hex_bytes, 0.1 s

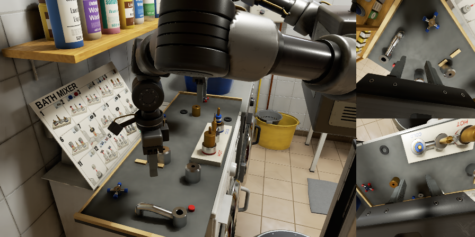R 87 401 939, 0 100 -1, -30 0 -95, 52. L -72 438 566, 0 100 0, -20 0 98, 50. Base. Camera 1407, 0 47 88, 100 1 0

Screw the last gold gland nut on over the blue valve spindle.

7D76ED86880A80B60787E8008008008008008008C1800800800
